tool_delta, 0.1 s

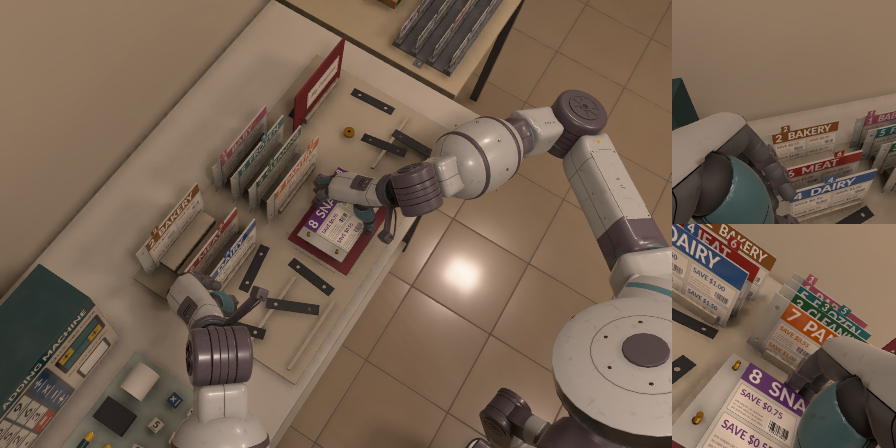R 134 1334 629, -1 100 2, -84 -2 54, 106, tips 21 -4 153, 30 123 155, 6 122 155. L -102 1177 388, 30 89 35, 85 -9 -52, 16, tips 21 -40 153, 30 -76 155, 6 -76 155. Base. Camera 1386, 8 91 41, 100 -9 0

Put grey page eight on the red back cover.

R499501503500500500485t500510501i500494501m500496500 L500500500500500500499t500500500i500500500 B500500500
